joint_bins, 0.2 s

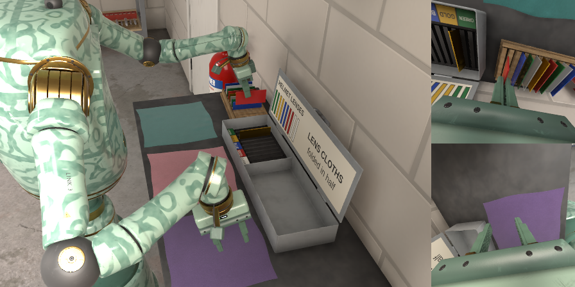R joints -8 63 0 129 85 -103 -23, 351 -381 123, 26 -1 -97, -96 1 -26, 50. L joints 48 25 -33 79 74 -114 59, 580 248 118, 25 -2 -97, 6 100 -1, 2. Torso joints 415. Base. Camera 160 -998 861, 19 78 -59, 97 -24 0

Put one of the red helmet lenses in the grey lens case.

128 128 128 128 128 128 128 115 131 117 121 133 128 117 148 9 128 128 128 128
